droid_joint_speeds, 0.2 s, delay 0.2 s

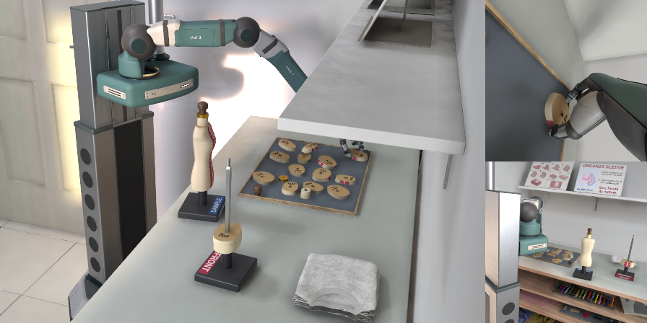R joints -48 78 62 -9 -48, 577 546 21, 56 -5 -83, 10 99 1, 36, tips 15 10 125, 15 79 125, 6 44 69. Torso joints 730. Base. Camera 1542 -1178 861, -60 68 -42, 74 67 3

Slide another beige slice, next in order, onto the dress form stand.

[-0.01, 0.04, 0.12, -0.40, -0.33, 0.78, 0.000, 0.000, 0.000, 0.000, 0.000, 0.000, 0.000, 0.000, 0.000, 0.000, 0.000, 0.000, 0.00]
